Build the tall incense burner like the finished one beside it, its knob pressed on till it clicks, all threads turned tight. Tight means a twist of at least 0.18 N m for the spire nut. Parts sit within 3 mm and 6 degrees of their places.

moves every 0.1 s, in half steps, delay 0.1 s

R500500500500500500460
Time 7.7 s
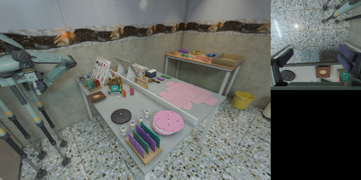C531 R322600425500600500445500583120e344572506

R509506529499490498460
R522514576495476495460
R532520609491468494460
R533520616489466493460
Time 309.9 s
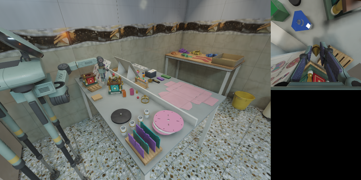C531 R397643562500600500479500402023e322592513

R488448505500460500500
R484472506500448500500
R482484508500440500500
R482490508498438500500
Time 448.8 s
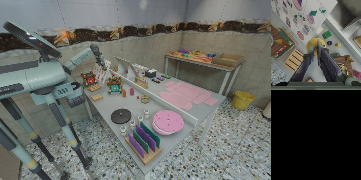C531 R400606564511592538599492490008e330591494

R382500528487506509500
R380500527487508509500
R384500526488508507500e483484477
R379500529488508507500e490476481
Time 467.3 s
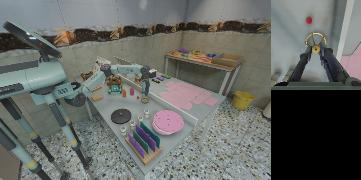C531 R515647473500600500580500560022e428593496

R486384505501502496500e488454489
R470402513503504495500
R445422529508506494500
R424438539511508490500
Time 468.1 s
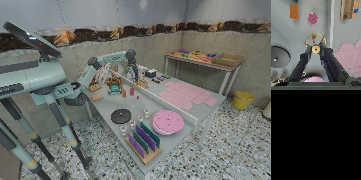C531 R494615484512599510584485553022e402577501

R403456550515510489500
R401456549513510489500
R403456548513510489500
R403458550515510489500e387506490
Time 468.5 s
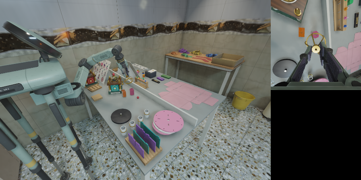C531 R471604496524595520586470542022e379580505

R403456550517510490500
R401454549517510490500
R403454550515510491500
R405456548515510491500
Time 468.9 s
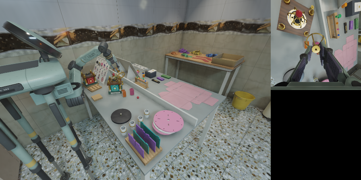C531 R449594507533590529585458531022e354584503

R405456548517510490500e409528467
R405456548517508490500e400512448
R403456548517508490500e410518448
R403454548517508490500
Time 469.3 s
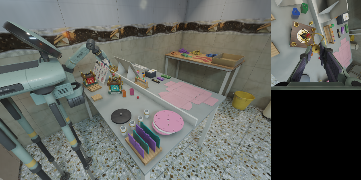C531 R429585517542583537584449519022e334589496

R410458547517508492500e438530460
R417462543516508494500e442514452
R436470531514504495500
R455478522509502496500
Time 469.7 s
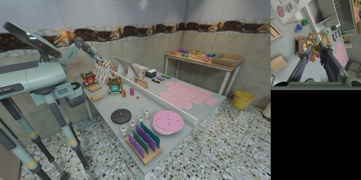C531 R410576527550575543581442508022e319595486

R481490512505502497500
hold
hold
hold
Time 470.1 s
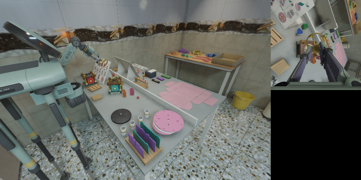C531 R406574529551573545580440505022e316597484

hold
hold
B492505500
B479512500
B465520501
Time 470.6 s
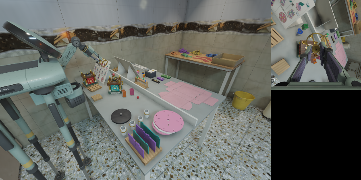C531 R404575529551573545581441505022e315597484

R492496498 B458524501
B459523500
B467519500
B480511500
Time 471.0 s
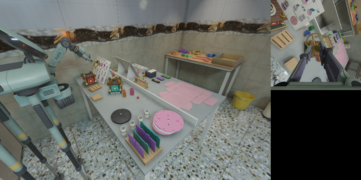C531 R383574526551573545580440505022e297597482

hold
hold
hold
hold
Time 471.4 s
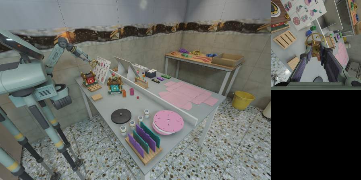C531 R380574526551573545580440505022e291597481

hold
hold
R477520533489498510500
R454542569481498520500e501474490
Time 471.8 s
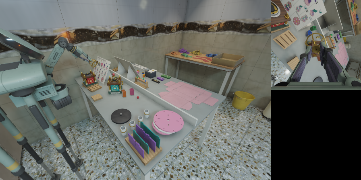C531 R380575526551574545581441506022e291597481

R444552583476496523500e506470493
R443550580478496523500e516474504
R443550580478496523500e523460506
R445550581478494523500e530462512
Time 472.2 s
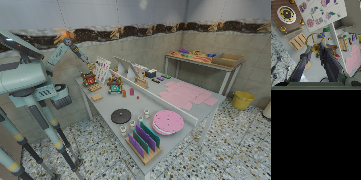C531 R368586544536588530589458517022e293592481

R445548579480494524500
R445548579479496526500
R445548581479496526500
R447548579482496524500
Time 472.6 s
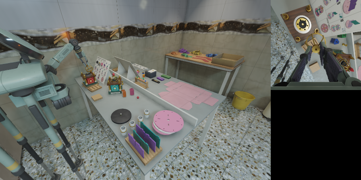C531 R356596561519597515594478526022e302586486

R448550574482496524500
R457548565484496521500
R470540544490496516500
R483530525496498509500
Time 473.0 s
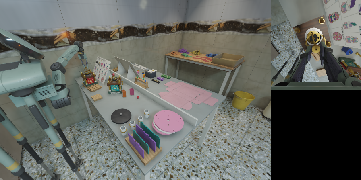C531 R346607576503600502595496530022e319584496

R493514511499500504500
hold
hold
hold
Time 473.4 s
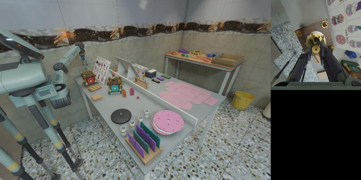C531 R345610578500600501595500531022e323586498

R500500500
R500504500
R500508500500500502500
R500510500
R500510498
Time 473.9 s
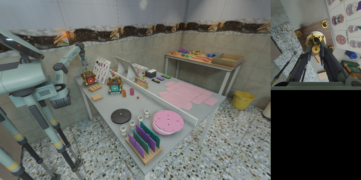C531 R345611578500600501595500531022e322586498

R500510498
R500510500
R500512500
R500512500
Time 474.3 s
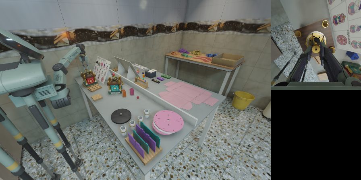C531 R345613578499600501595501531022e321587498

R500508500
R500506500
R500502500
hold
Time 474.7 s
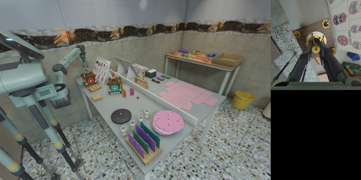C531 R345616578499600501595501531022e320588498

hold
R500500500500500500514
hold
hold
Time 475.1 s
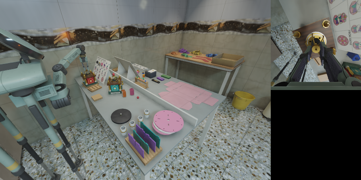C531 R345616578499600501595500531025e320588498

hold
hold
hold
R502496499
R518472494
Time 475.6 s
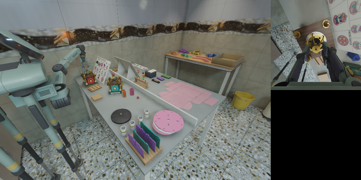C531 R345616578499600500595500531036e320588498

R538446487502498499500
R567454478505498497500
R590478469505498497500
R606496465505498497500
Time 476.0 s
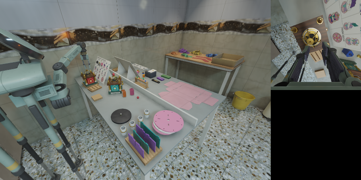C531 R353607575500600502595499532037e323584498

R613500462507498498500
R613502460507498498500
R616500459507498496500
R613502462505498495500
